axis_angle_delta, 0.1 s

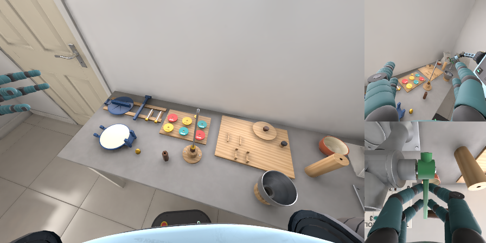R 211 -753 979, 56 -21 -80, 34 94 0, 3, tips 18 -8 131, 19 11 131, -19 10 131, -19 -9 131. L 412 347 1231, 34 -94 -7, -90 -34 26, 112, tips 19 66 131, 19 -66 131, -19 -66 131, -19 66 131. Base. Camera 126 -5 1444, 61 -4 -79, -7 -100 0

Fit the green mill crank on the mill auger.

right position: 0.2 -0.2 -0.4; rotation: 0.33 0.94 0.00 5.0; gripper: 0.0; thumb: 0.0 2.5 -1.5; index: 0.0 -3.9 -2.8; middle: 0.0 -3.7 -2.9; ring: 0.0 3.7 -2.7
left position: 0.0 0.0 0.0
base: 0.0 0.0 0.0
